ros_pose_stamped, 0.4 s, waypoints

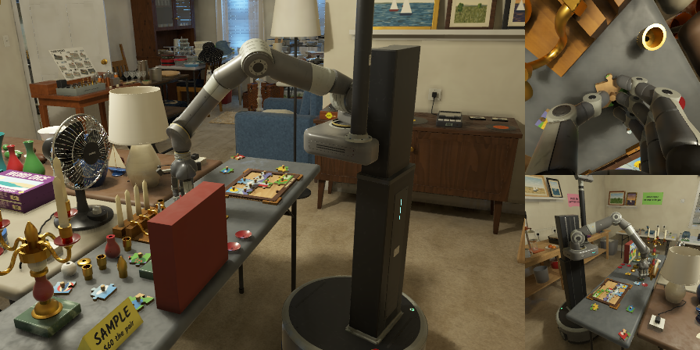R 515 417 35, 0 0 -100, 88 -47 0, 9, tips 0 -17 175, 30 14 177, 0 15 178, -30 13 177. Base. Camera -743 1473 722, 60 -72 -34, -77 -63 -2
pose: {position: {x: 0.5151, y: 0.4169, z: 0.0355}, orientation: {x: -0.858, y: -0.514, z: 0.001, w: 0.000}}
gripper: {position: 0.0091}
thumb: {thumb_x: 0.0000, thumb_y: -0.0169, thumb_z: 0.1750}
index: {index_x: 0.0303, index_y: 0.0142, index_z: 0.1771}
middle: {middle_x: 0.0000, middle_y: 0.0155, middle_z: 0.1781}
ring: {ring_x: -0.0303, ring_y: 0.0132, ring_z: 0.1771}
base: {forward: 0.0000, left: 0.0000, turn_left: 0.000}

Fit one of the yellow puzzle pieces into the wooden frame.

pose: {position: {x: 0.5108, y: 0.4056, z: 0.0674}, orientation: {x: -0.855, y: -0.518, z: 0.001, w: 0.000}}
gripper: {position: 0.0000}
thumb: {thumb_x: 0.0000, thumb_y: -0.0146, thumb_z: 0.1744}
index: {index_x: 0.0303, index_y: 0.0124, index_z: 0.1768}
middle: {middle_x: 0.0000, middle_y: 0.0122, middle_z: 0.1770}
ring: {ring_x: -0.0303, ring_y: 0.0120, ring_z: 0.1768}
